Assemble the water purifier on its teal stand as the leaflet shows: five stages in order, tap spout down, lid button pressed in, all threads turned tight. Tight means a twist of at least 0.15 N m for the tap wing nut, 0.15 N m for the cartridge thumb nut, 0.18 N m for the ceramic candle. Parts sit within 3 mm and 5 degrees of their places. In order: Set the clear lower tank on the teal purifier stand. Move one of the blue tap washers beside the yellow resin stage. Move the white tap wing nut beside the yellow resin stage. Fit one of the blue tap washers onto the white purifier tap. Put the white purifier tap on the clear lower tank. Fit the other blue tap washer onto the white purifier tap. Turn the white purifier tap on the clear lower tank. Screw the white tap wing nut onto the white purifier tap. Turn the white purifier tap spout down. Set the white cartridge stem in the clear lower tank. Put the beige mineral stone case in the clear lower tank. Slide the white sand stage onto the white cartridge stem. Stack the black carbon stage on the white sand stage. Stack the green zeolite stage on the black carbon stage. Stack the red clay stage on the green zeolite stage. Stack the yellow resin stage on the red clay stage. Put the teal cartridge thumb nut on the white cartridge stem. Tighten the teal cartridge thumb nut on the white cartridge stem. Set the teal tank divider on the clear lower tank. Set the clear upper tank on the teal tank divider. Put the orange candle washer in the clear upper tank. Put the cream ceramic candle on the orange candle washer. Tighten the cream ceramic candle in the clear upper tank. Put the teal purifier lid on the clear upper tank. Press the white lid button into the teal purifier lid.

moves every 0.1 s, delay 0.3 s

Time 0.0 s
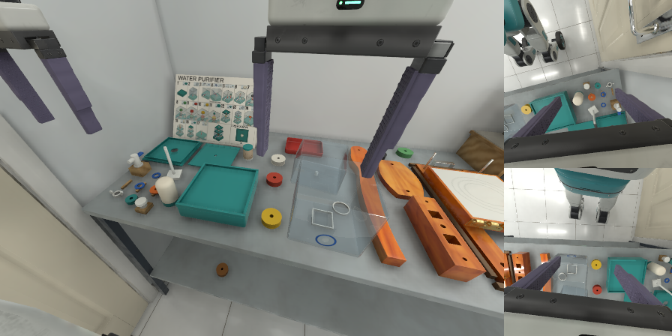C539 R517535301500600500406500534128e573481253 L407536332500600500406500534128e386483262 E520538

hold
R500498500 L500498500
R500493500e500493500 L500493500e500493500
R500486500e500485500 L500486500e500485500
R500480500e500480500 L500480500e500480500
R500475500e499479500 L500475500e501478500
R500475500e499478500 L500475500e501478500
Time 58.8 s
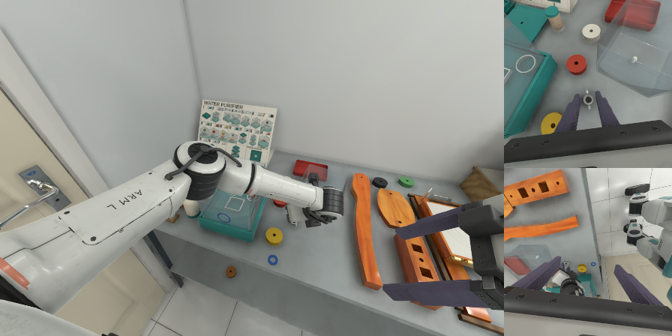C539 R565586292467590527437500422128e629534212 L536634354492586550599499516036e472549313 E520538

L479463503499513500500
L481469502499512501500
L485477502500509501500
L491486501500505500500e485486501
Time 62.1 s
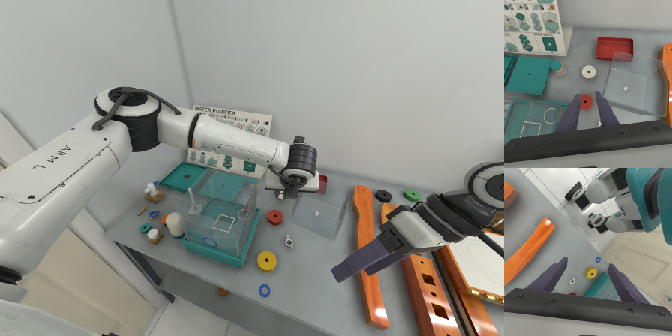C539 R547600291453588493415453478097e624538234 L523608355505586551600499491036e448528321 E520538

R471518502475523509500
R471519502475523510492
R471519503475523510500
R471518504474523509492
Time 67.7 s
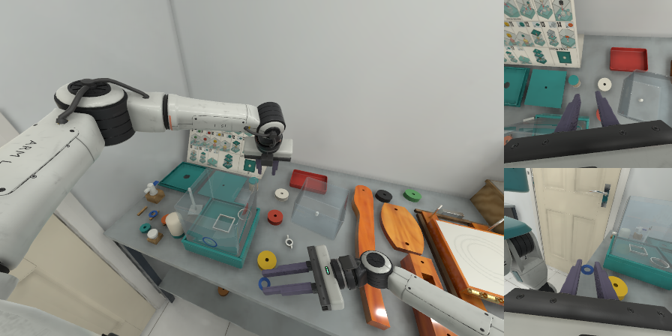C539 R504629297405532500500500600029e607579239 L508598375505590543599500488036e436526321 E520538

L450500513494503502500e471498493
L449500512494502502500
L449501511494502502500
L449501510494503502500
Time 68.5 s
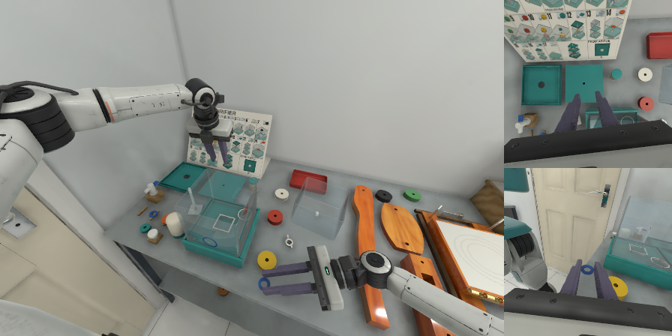C539 R504629297405531500500500600029e607580239 L464596388505596527598501479036e411527316 E520538

L449500511495503501500
L449501510494503502500
L449501510494503502500
L449501510494503502503
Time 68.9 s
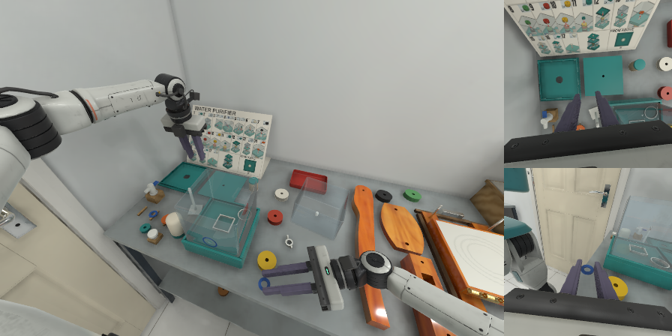C539 R504629297405531500500500600029e607580239 L441596393504598518597500474036e405529314 E520538

L449506503495503502500
L451512495495503503506
L455519485496502503500
L462524477497502502510
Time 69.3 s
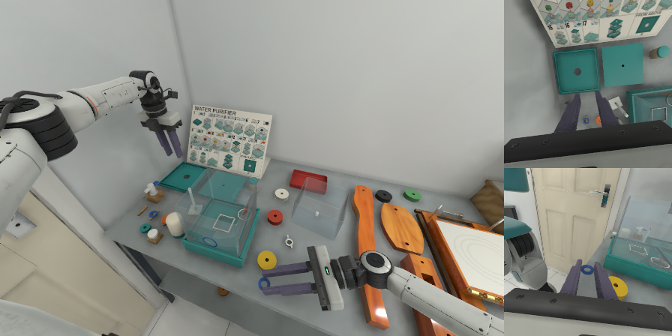C539 R504629297405531500500500600029e607580239 L419597397504600508595499470036e409531316 E520538

L466526472497501501500
L472526473497501501500
L483524482
L492520492
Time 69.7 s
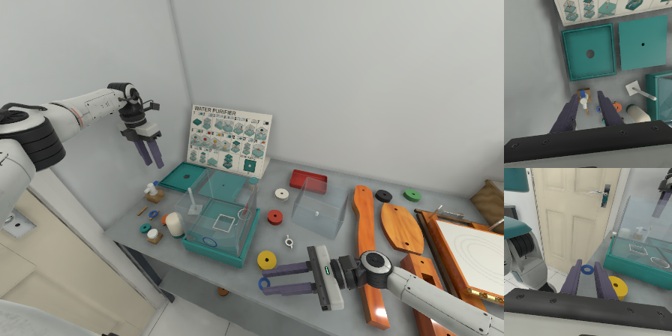C539 R504629297405531500500500600029e607580239 L402605390501600503594500466046e404535313 E520538

L498511498
hold
hold
hold
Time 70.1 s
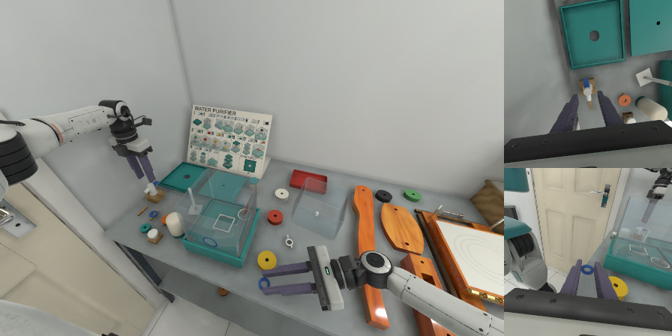C539 R504629297405531500500500600029e607580239 L394616382500600500594500465046e394538308 E520538

hold
L500508501
L500518502
L500527501499500500500
L501531501
L500527500
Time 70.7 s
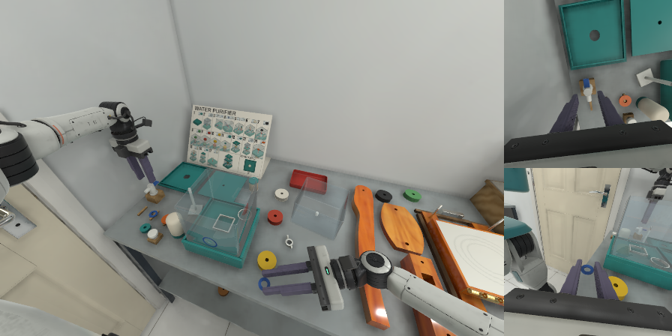C539 R504629297405531500500500600029e607580239 L394617383500600500594500466046e394539308 E520538

L500518500
L500509500
hold
hold
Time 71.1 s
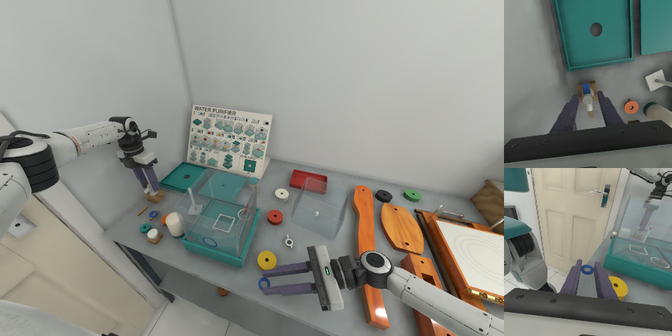C539 R504629297405531500500500600029e607580239 L394629383500600499594500466046e399545310 E520538

L500499500500500500460
L500500500500500500460
L500500500500500500460
hold
hold
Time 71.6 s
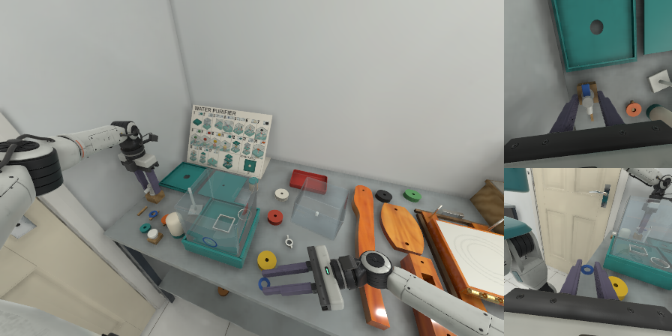C539 R504629297405531500500500600029e607580239 L394631383500600499594500466046e399546310 E520538

L500500500500500500471
hold
hold
hold
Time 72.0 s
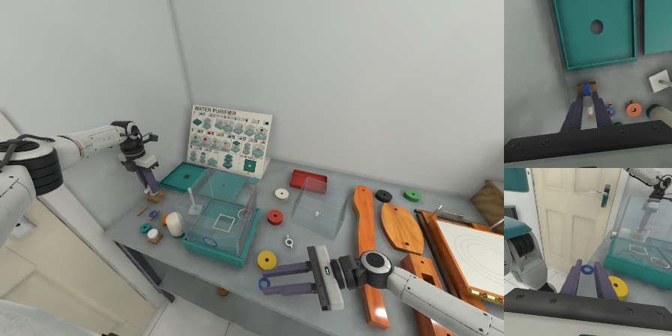C539 R504629297405531500500500600029e607580239 L394632383500600499594500466023e399546310 E520538

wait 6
L500500499
hold
hold
hold
R505499500507496498500 L500489500
R510499501515492497500e503493503 L500477500
R515498501523488495500 L501464501
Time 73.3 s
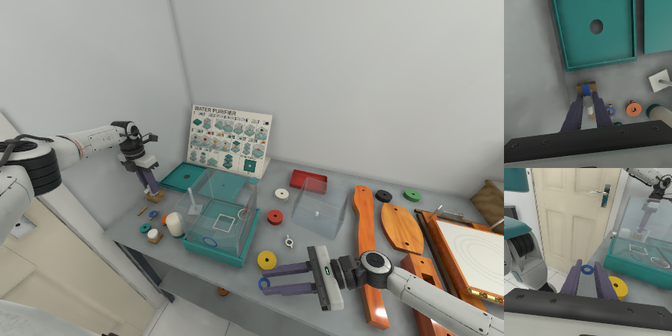C539 R504629297405531500500500600029e607580239 L394632382500600500594500466023e399546310 E520538

R519498501529485494500 L504455502500500499500e493476496
R521498501531483494500 L513450506502501498500
R523498501531483493500 L520451509503502497500
R524498501531482493500 L525453512503503496500
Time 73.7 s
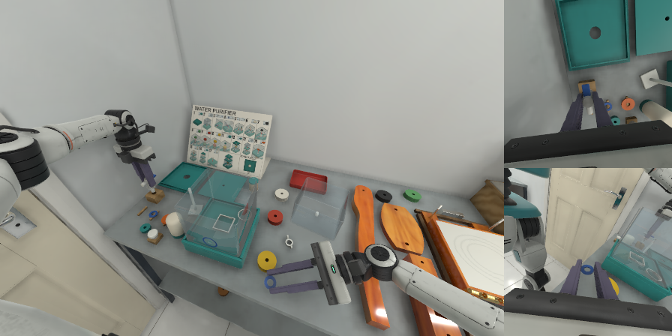C539 R509629297407537496486474595029e608577240 L395620383500600500594500466023e396542309 E520538

R525498501530481494500 L527454512503503495500
R526498501529480494500e506489501 L531455511504503495500
R526497501529479494500e507487501 L534457507505504494500
R527497501529478493500 L539462501506505492500
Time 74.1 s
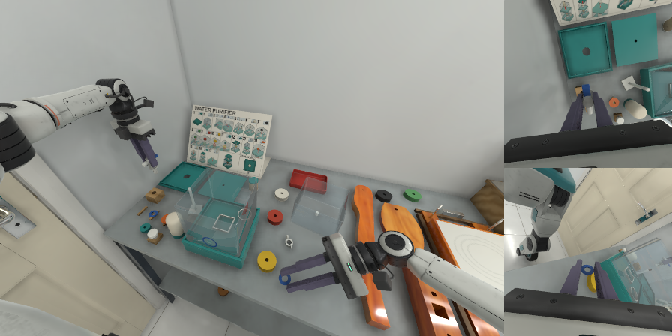C539 R519628298413549492459437566029e611574239 L403598387506600505593497462023e396532309 E520538

R528496502528477493500 L544468495507506491500
R528495502527477494500 L549477488508506490500
R530496502526476494500 L551485482509507489500
R531495501525475493500 L551491477509508488500
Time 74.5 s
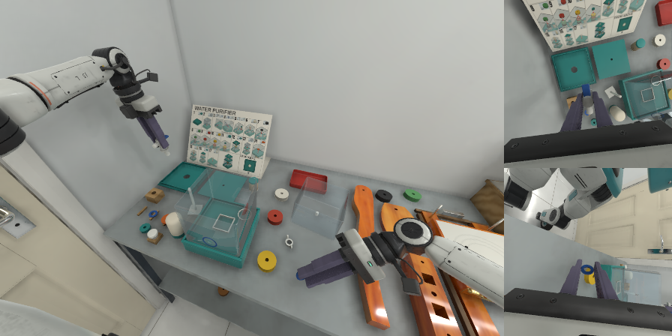C539 R531626298421561490439423517029e614569238 L419580389516598512589491456023e396526308 E520538

R531494502525474493500 L551496475509508487500
R532493502524473493500e507485498 L551499474508507487500
R533492502523473492500 L551499473509507488500
R534491502522472492500 L551498473509508488500e487504486
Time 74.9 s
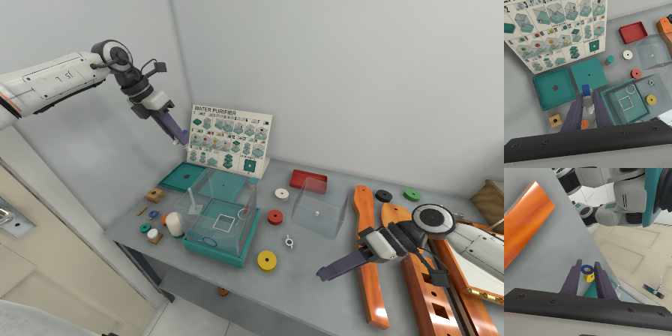C539 R544624299432572489436433463029e616565237 L441574381532592523582485445023e387527301 E520538

R535491501520471492500 L551498473509508487500
R536490501519470492500 L551498474509508488500
R536488501518470492500 L550498473509507488500
R535487501517471491500 L550497473509507488500
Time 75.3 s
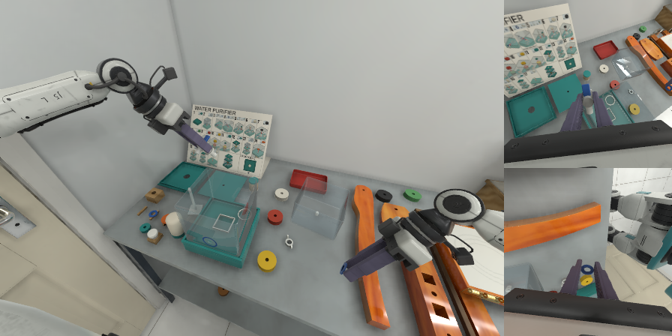C539 R557621300443582490451456424029e619559236 L461573371548582530574481435023e380530294 E520538

R533487500515472491500 L550497473509508488500
R526489500511476493500e504488496 L551497473509508488500
R516492500508481495500e503490497 L550497472510507488500
R501495498506488496500 L549497472510507488500
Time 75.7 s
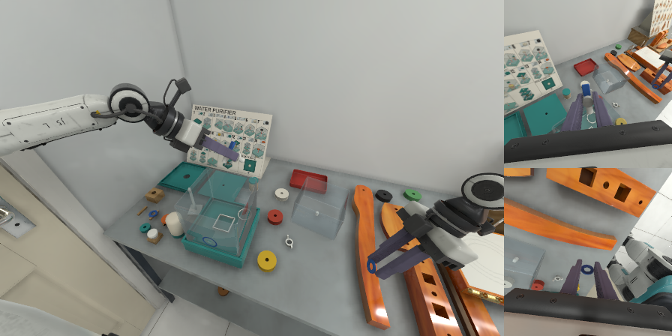C539 R575615301460591492493488401029e622554234 L486572358567566535561479424023e378532293 E520538

R490497497503494498500 L549497471509508488500
R491498498501497499500 L549497471509508489500
L549498471509508489500
L548500469509508488500
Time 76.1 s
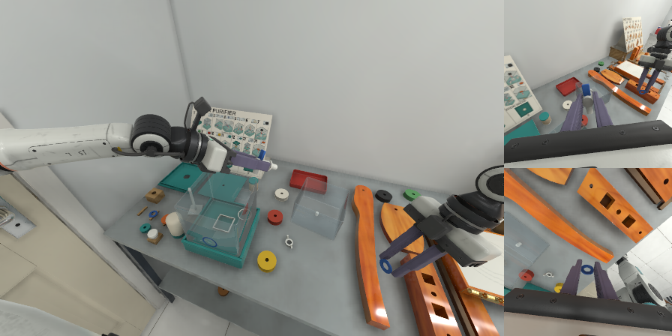C539 R579612300469595494517499401029e623551233 L508571346580548535548481415023e382535297 E520538

L545504469509507489500e527544514
L536508473508505490500
L528510476507504492500e521553496
L524513477506504493500e520563485
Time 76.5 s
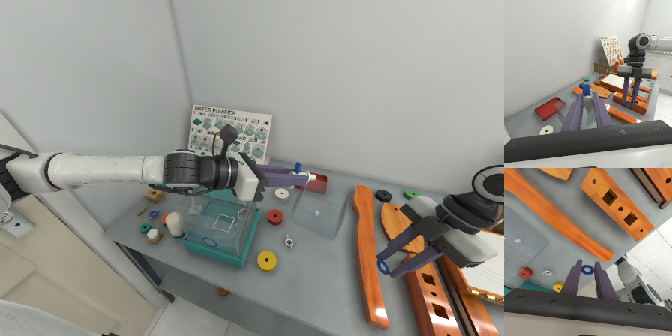C539 R578612300469595494519500402029e623551233 L529570332591529530535486407023e391546305 E520538

L522519476505504494500e520569473
L520525475505503494500e520568462
L517531473505503494500e517561454
L513538471504503495500e514552450
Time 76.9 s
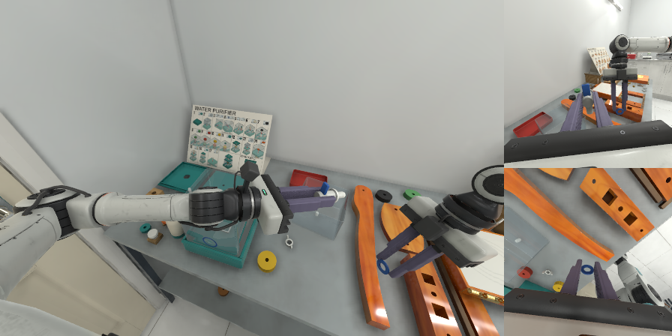C539 R578612300469595494519500402029e623551233 L542575321595516525527492404023e402569304 E520538

L511543470503502496500e510540451
R500500500 L510544470503502496500e508529457
L511543470503503496500e509521464
L513541473503503497500
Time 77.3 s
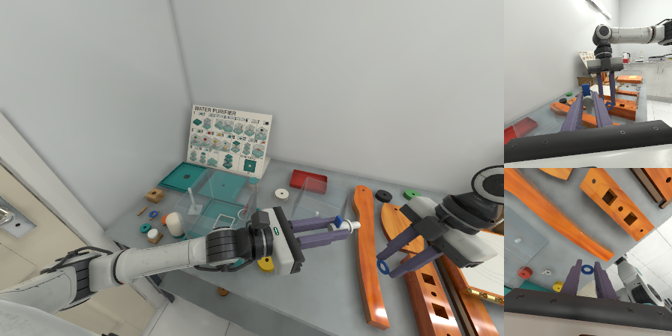C539 R578612300469595494519500402029e623551233 L549590309597507522522496402023e409595286 E520538

L516531481
L519517492501501500500
L516506499
L508501501500500500500
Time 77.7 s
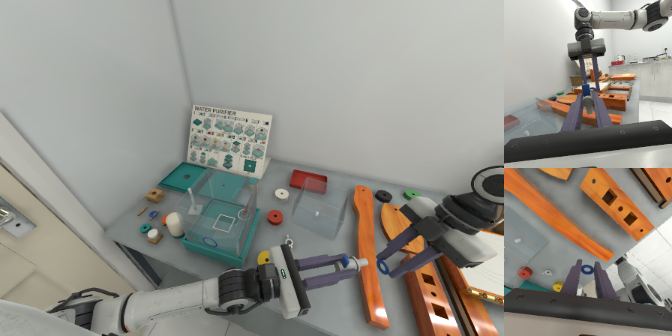C539 R578612300469595494519500402029e623551233 L554607299598501519519499402023e414606270 E520538

L501500500
hold
hold
L500500500
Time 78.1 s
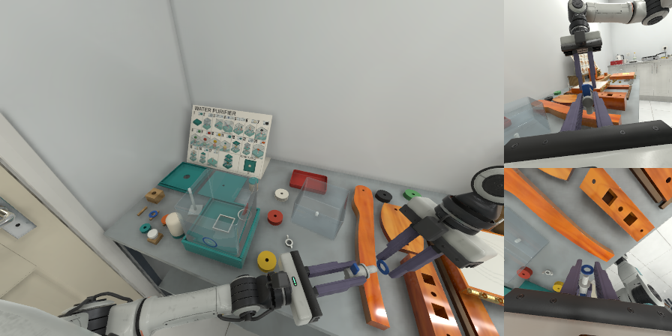C539 R578612300469595494518500402029e623551233 L560611297598500518518500402023e420608269 E520538

L501500500
L506500501
L511500502
L511500502
L510500501
L509500501
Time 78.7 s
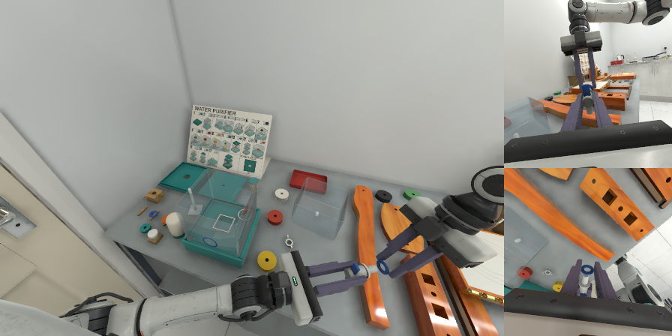C539 R578612300469595494518500402029e623551233 L561611297598500518518500402023e421608269 E520538

L510500502
L512500503
L513500503e514502501
L509500501500500501500e509502500
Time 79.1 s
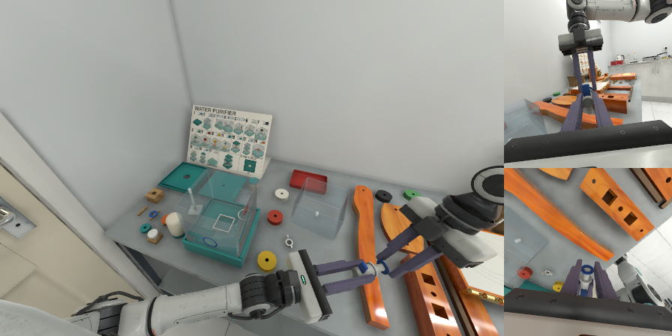C539 R578612300469595494518500402029e623551233 L565611298598500518518500402023e425609270 E520538

L503500500e503501500
hold
hold
R500500500500500500517
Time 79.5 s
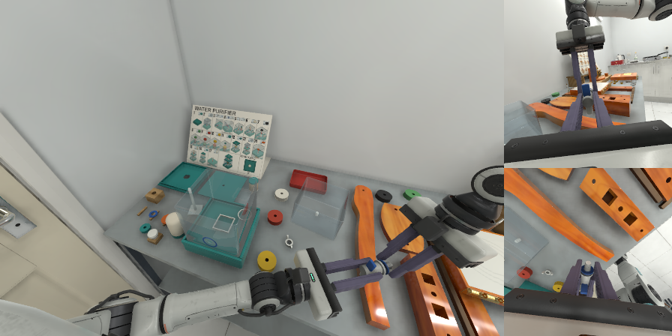C539 R578612300469595494518500402029e623551233 L570611299598501518518500402023e430609271 E520538

hold
hold
hold
R500499500
R502490500
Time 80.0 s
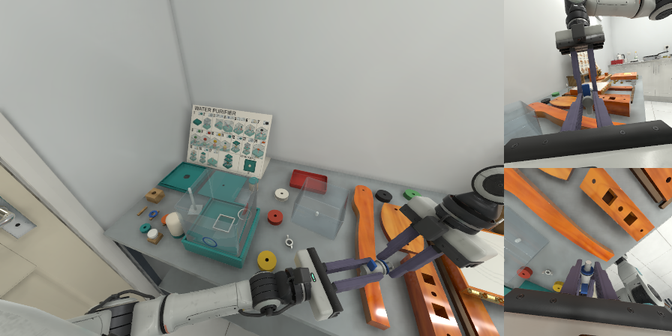C539 R578612300469595494518500402030e623551233 L570611299598501518518500402023e430609271 E520538

R505481501
R506478501
R505479501
R503487501
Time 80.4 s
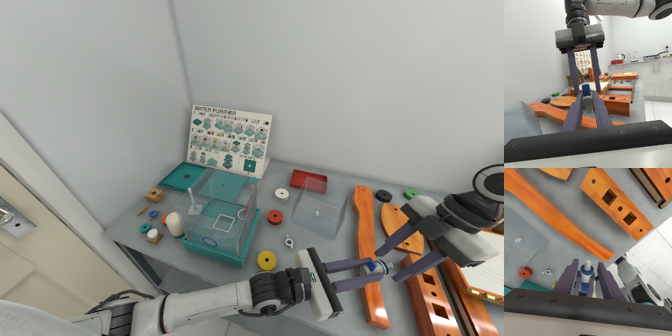C539 R578610300469595494519500402046e623550233 L570611299598501518518500402023e430609270 E520538

hold
R500500500
hold
R500498500 L498500499
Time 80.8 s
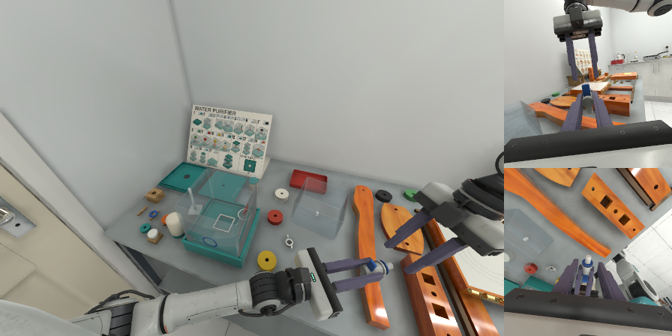C539 R580602300469595494518500402046e623547233 L570611299598501518518500402023e430609271 E520538

R500490500 L489501496
R500479500 L479503492
R499468500 L468504487
R499462500 L461504484
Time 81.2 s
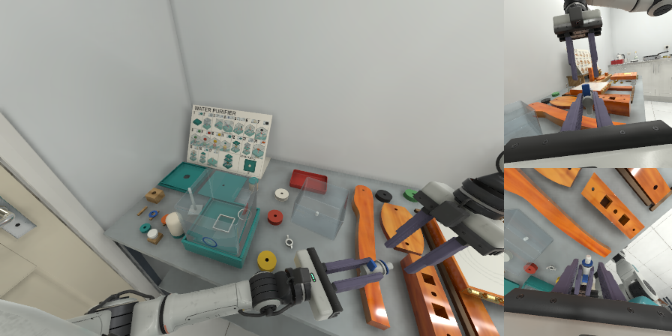C539 R580602300469595494519500402046e623547233 L570611299598501518518500402023e430609270 E520538

R500466500 L457505483
R500474500e499487503 L457505483e457485493
R500486500 L457505483e458481496
L455506483500500499500e457478497
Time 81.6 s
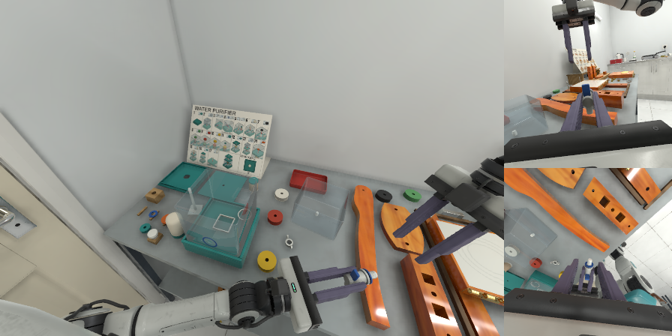C539 R580589300469595494518500402046e623543235 L557613293598501518518500402023e417608265 E520538

L464505485e467481498
R500500500 L475503489e478485499
L487502495
L496500498
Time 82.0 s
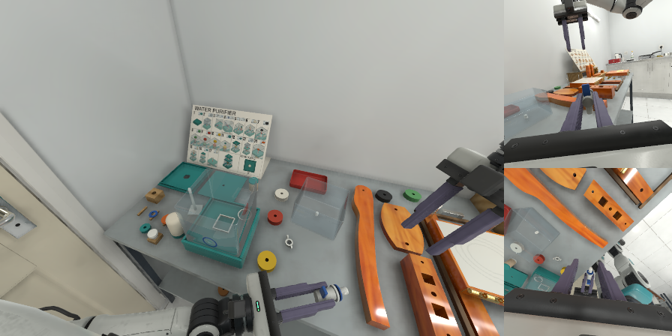C539 R580582300469595494518500402046e623539236 L538615286598501518518500402023e398601262 E520538

hold
hold
B500500502
B500500506
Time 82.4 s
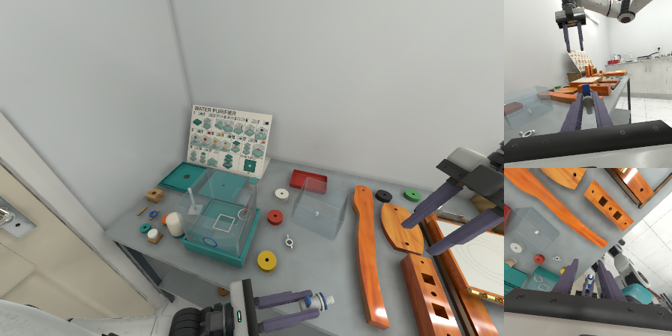C539 R580582300469595494519500402046e623539236 L531616283598500518518500402023e392597261 E520538

B500500513
B500500520
B500500526
L499500501 B500500533
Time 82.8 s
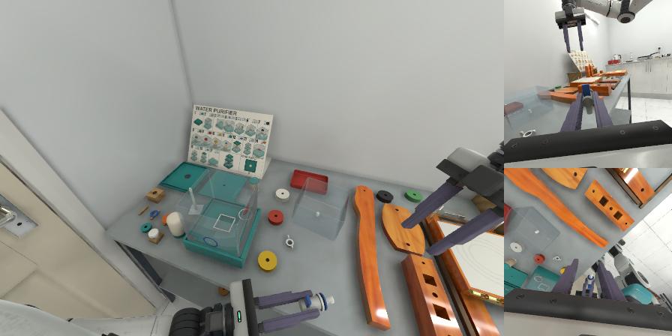C539 R580582300469595494519500402046e623539236 L531616283598500518518500402023e392597261 E520538

R499500501 B500500539
B500500545
B500500551
B500500557
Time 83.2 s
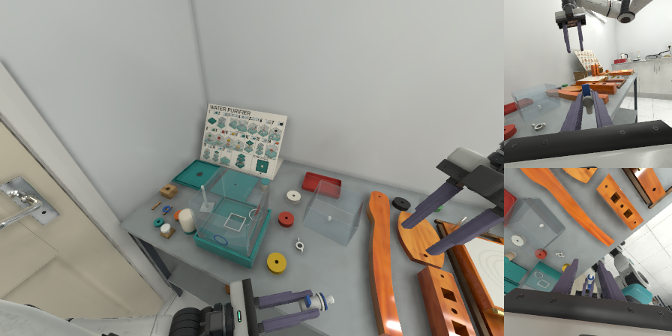C539 R580582300469595494519500402046e623539236 L531616283598500518518500402023e392597261 E520538

B500500561
B500500565
B500500569
B500500573
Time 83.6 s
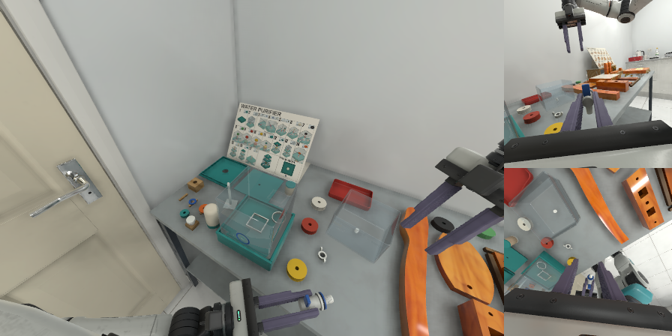C539 R580582300469595494519500402046e623539236 L531616283598500518518500402023e392597262 E520538

B500500577
B500500579
R499500500 B500500581
B500500582
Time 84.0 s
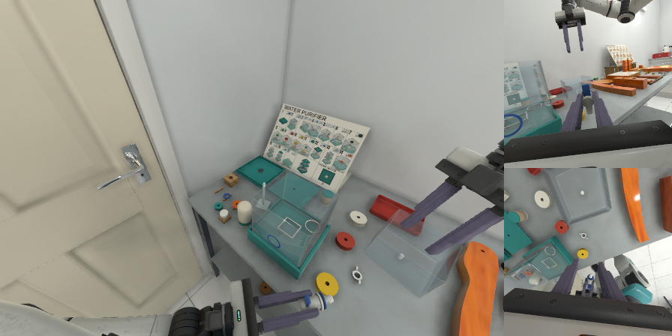C539 R580582300469595494519499402046e623539236 L531616283598500518518500402023e392597261 E520538

B500500583
B500500583
B500500583
B500500583
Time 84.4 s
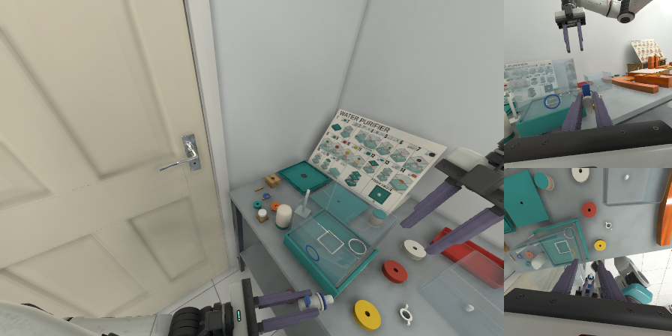C539 R580582300469595494519499402046e622539240 L531616283598500518518500402023e391597258 E520538

B500500581
B500500579
B500500577
B500500574
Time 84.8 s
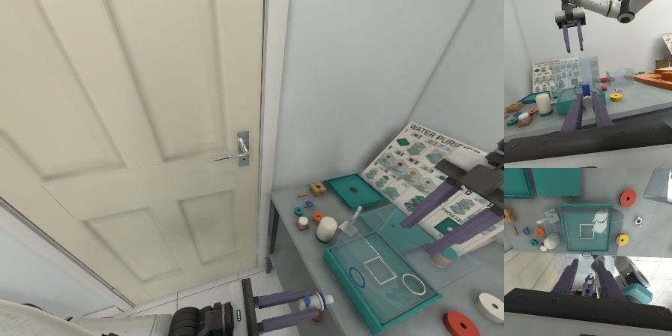C539 R580582300469595494519499402046e622539240 L531616283598500518518500402023e391597258 E520538

B500500570
B500500566
B500500562
B500500557
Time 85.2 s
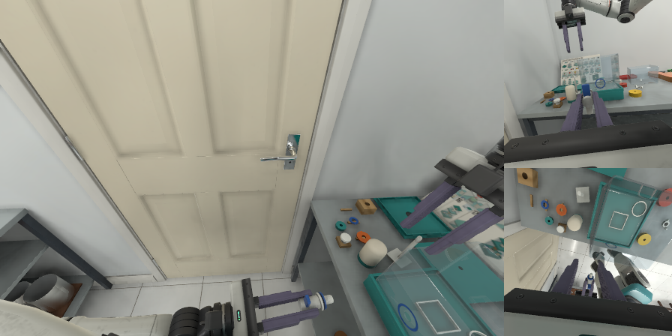C539 R580582300469595494519499402046e623539236 L531616283598500518518500402023e392597261 E520538

B500500552
R501500500 B500500546
B500500540
B500500534
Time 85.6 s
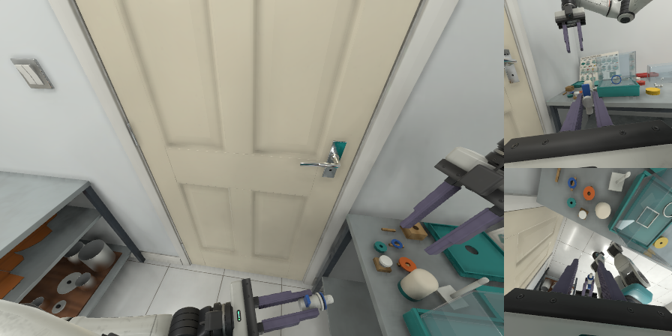C539 R580582300469595494519499402046e622539239 L531616283598500518518500402023e391597259 E520538

B500500528
R500500499 B500500521
B500500514
R501500499 L501500499 B500500508
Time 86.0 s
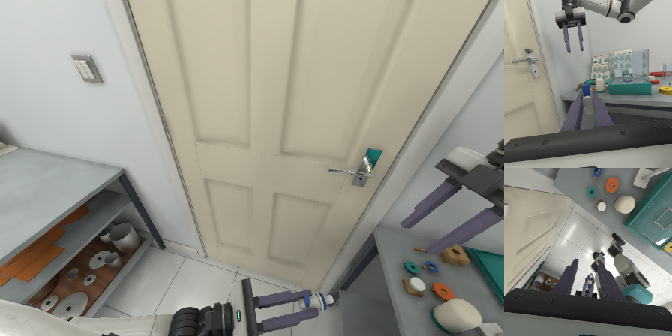C539 R580582300469595494519499402046e623539236 L531616283598500518518500402023e392597261 E520538

hold
hold
hold
hold
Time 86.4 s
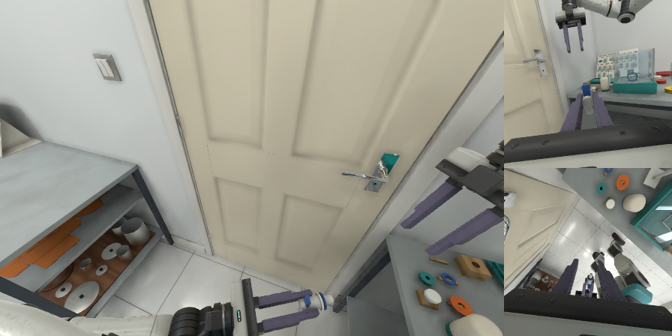C539 R580582300469595494519499402046e623539236 L531616283598500518518500402023e392597261 E520538

E498500
E484502
E458506
E426511
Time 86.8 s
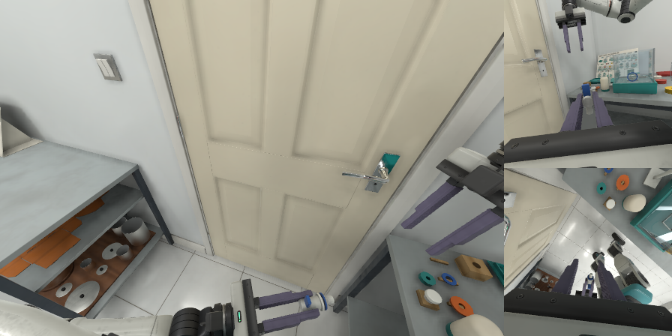C539 R580582300469595494519500402046e623539236 L531616283598500518518500402023e392597261 E520538

E395516
E370520
E356522
E353522
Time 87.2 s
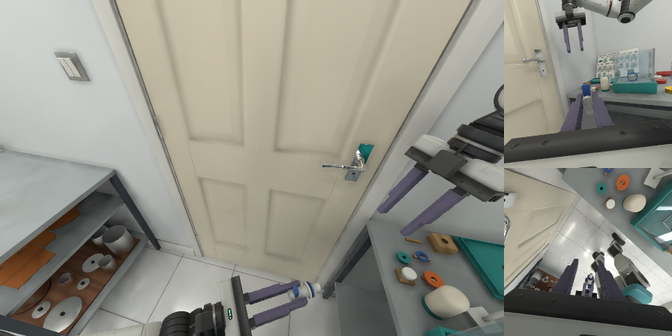C540 R569582312470595489533500406046e620539254 L523616287595500532532500405023e389596246 E512539

E363521
E383518
E413513
E449508
